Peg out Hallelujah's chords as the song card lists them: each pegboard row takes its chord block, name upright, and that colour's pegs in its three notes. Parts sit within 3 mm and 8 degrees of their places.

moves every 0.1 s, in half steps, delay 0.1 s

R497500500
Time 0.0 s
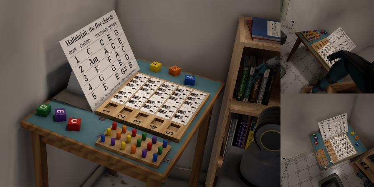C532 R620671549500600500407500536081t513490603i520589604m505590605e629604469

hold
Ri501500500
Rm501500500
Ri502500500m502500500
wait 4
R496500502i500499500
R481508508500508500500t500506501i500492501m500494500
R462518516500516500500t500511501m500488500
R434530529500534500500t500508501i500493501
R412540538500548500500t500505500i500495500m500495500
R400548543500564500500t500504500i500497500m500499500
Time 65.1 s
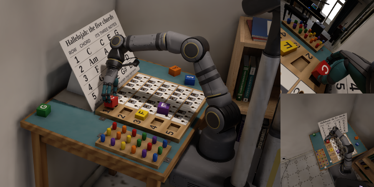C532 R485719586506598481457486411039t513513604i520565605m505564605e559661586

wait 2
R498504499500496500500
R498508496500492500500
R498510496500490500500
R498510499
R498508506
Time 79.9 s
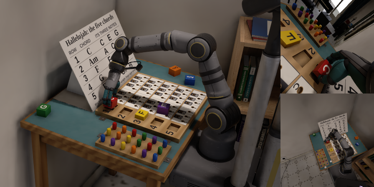C532 R485720585495600502459499409039t513514604i520566605m506565605e563654577

hold
hold
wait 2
R507482505500506500500
R513468509501516498500
R521464515504536498500
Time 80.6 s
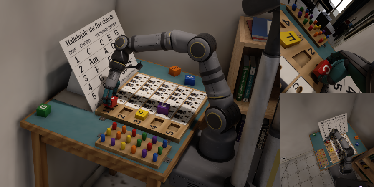C532 R485720585495600502459499409039t512514604i520566605m505565605e564654577

R527472521505556496500
R532482524508572496500
R532490524506578495500
R530494520506580495500
R527496521505580493500
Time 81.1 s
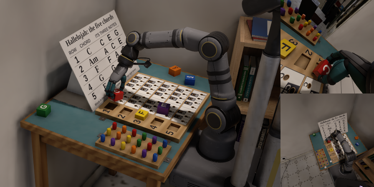C532 R491714590500600507425504434039t512514604i520566605m505565605e575648566

R527498521506580492500
R526500522506580492500
R527502524504580491500
R527506524503580492500
R529512525501578491500
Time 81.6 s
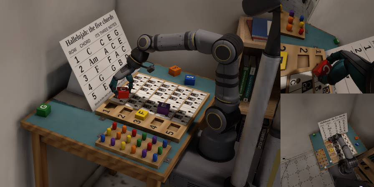C532 R497714594510599507402511485039t512514604i520566605m505565605e583646558

R531520526501576491500
R526532522500556493500
R519540515
R510532510
R504520505500504500500
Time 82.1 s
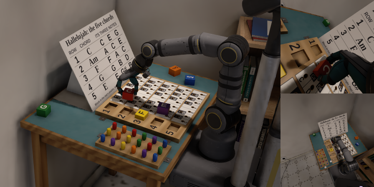C532 R503719598517599502404516524039t512514604i520566605m505565605e585646555

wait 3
R500500500
hold
hold
R500502500
R501506503
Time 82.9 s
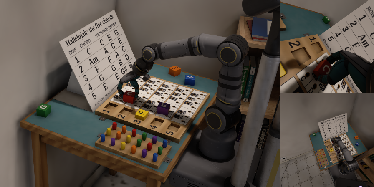C532 R503722598517599502405516526039t512514604i520566605m505565605e585646556

R501508503
hold
R500504500
hold
hold
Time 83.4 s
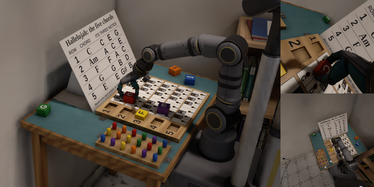C532 R503723598517599502405515526039t512514604i520566605m505565605e585646556

hold
Rt502513498i499494499m500493498
R499500502t501500500i500500501m500499500
R499498502t500499500i500501500m500501500
R499496502t500499500i500502500m500502500
R499484502t500499500m500502500
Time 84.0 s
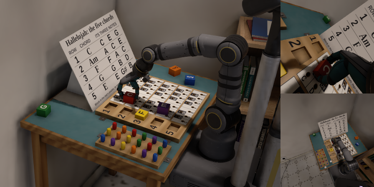C532 R503723598517599502405516526043t512512604i520567606m505566605e585646556

R502470501501500503500
R503452502500504514500t500493500i500506500m500506500
R506442502496506527500t500490500i500510500m500510500
R508450503495508528500i500508500m500508500
R507466500497506522500
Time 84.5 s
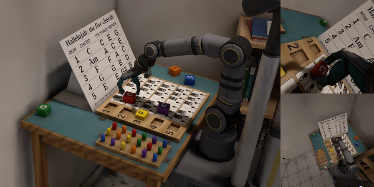C532 R503716598511599501404510527054t512506604i520573606m505572605e588646553

R504484501498504513500
R502494501m500501500
hold
hold
Rt500501500
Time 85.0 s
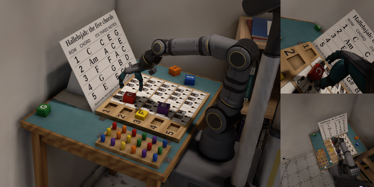C532 R504712598500600500405500530063t512501604i520577606m505577605e592646549

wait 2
R500518500500498500500
R500534500500496500500t500504500i500499500m500497500
R500548500t500506500i500497500m500495500
R502546501t500506500m500495500
R500536500t500506500i500497500m500495500
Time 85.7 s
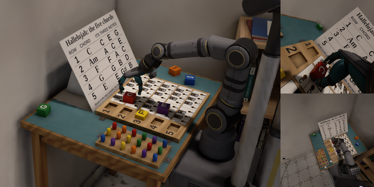C532 R504717598500600500404500529057t512505604i520576606m505574605e591646551

R500524500t500505500i500497500m500495500
Rt500505500i500497500m500495500
Rt500505500i500496500m500495500
Ri500496500m500495500
Rt500504500i500496500m500495500
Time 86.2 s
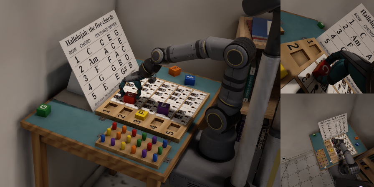C532 R504721598500600500404500528044t513512604i520571606m505567605e590646552

Rt500499500i500496500m501500500
Ri500495500m500501500
R501494503i500495500
R499486502t500501500i500499500m500499500
R496470499500496500500t501508499i499498499m500496499
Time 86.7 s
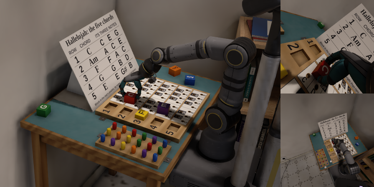C532 R504721598500600500404500528043t512511604i520566606m505567606e590646552

R491460496499488502500t501515498i499495499m500493498
R481460489498468503500t501518497i499492499m500492498
R472470484494446505500
R467480480493430507500i499491499m500491498
R465488481492424509500
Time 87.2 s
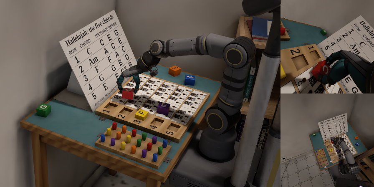C532 R501714596499600498400499510039t513514604i520566605m506565605e590646553

R466494482490422508500
R468498483490420508500
R470500484489420505500
R470500484489420505500
R468502483488422504500
